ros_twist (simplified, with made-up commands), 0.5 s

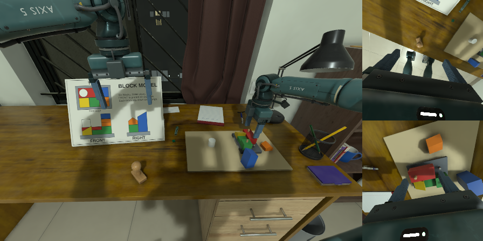R 532 -432 831, 0 0 -100, -98 20 0, 77. L 493 49 1036, 0 0 -100, 0 -100 0, 110. Base. Camera 116 -19 1209, 81 -18 -56, -22 -98 0

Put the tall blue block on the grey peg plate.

right_twist: {linear: {x: -0.127, y: 0.088, z: 0.050}, angular: {x: 0.00, y: 0.00, z: 0.22}}
right_gripper: {position: 0.058}
left_twist: {linear: {x: 0.000, y: 0.000, z: 0.000}, angular: {x: 0.00, y: 0.00, z: 0.00}}
left_gripper: {position: 0.110}
cmd_vel: {linear: {x: 0.000, y: 0.000}, angular: {z: 0.000}}
